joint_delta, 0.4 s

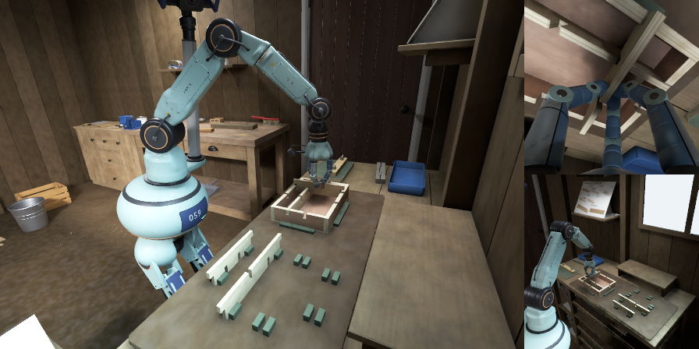R joints -21 30 98 -6 45 -61, 479 181 85, 3 -2 -100, 6 100 -2, 3, tips 0 -14 146, 6 5 144, -4 5 145. Torso joints 287. Base. Camera 709 -653 451, -44 82 -36, 89 46 -5

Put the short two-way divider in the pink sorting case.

R503512489508507491529t500528481i470482472m530480470 B500500500
